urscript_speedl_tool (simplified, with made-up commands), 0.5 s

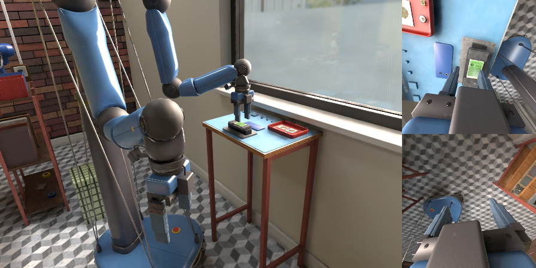R -78 384 452, 0 100 0, -38 0 -93, 94. L 165 427 1165, 0 100 0, -85 0 -52, 45. Base. Camera 495, -2 39 92, 100 6 0

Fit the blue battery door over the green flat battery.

right: speedl(in_tool([0.000, 0.000, 0.000, 0.00, 0.00, 0.00]), a=5)
right: rq_move(0)
left: speedl(in_tool([-0.023, -0.142, 0.031, 0.00, 0.00, 0.00]), a=5)
left: rq_move(85)
set_base([0.000, 0.000, 0.000])
